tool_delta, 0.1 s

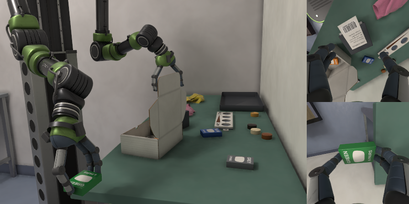R -181 303 600, 23 97 -9, 39 -1 92, 73, tips 0 -45 146, 12 45 146, -12 45 147. L 61 180 1211, 9 99 -4, 94 -7 34, 108, tips 0 63 146, 12 -62 147, -12 -62 147. Base. Camera 374, -1 20 98, 100 4 0

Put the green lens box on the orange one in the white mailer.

R503570495498507495485t500509500i500492500m500491500 L469503496506490511481t500489500i500511500m500511500 B500500500
